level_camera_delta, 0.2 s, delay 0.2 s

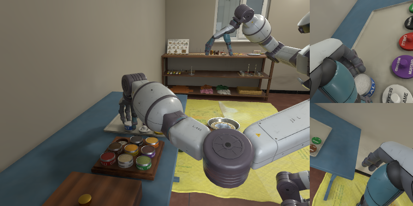R 397 148 1272, 0 100 0, -91 0 41, 119, tips 21 -14 152, 30 130 154, 6 130 155. L -130 423 870, 0 100 0, 55 0 -84, 59, tips 21 -18 153, 34 -97 155, 9 -98 154. Base. Camera 1265, -1 35 94, 100 2 0

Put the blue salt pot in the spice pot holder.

R500500500 L500500500500500500473t500491500i500511500m500510500
